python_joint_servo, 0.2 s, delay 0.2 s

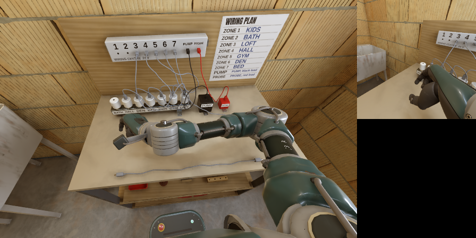R joints 63 30 -84 132 15 -64 99, 412 147 154, 8 60 -80, 93 25 28, 17, tips 15 24 124, 15 69 125, 6 43 74, -10 40 66, -22 39 59. Torso joints 744. Base. Head -9 52. Camera 128 -14 578, 60 -9 -79, -15 -99 0
arm.servo_j([1.106, 0.530, -1.468, 2.308, 0.265, -1.117, 1.735])
arm.gripper.move(0.017)
arm.move_thumb(0.015, 0.024, 0.124)
arm.move_index(0.015, 0.069, 0.125)
arm.move_middle(0.006, 0.043, 0.074)
arm.move_ring(-0.010, 0.040, 0.066)
arm.move_little(-0.022, 0.039, 0.059)
torso.move(0.744)
base.move(0.000, 0.000, 0.000)
head.move(-0.152, 0.910)

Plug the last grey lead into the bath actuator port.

arm.servo_j([0.926, 0.282, -1.531, 2.316, 0.137, -1.546, 1.956])
arm.move_little(-0.021, 0.039, 0.059)
head.move(-0.153, 0.909)
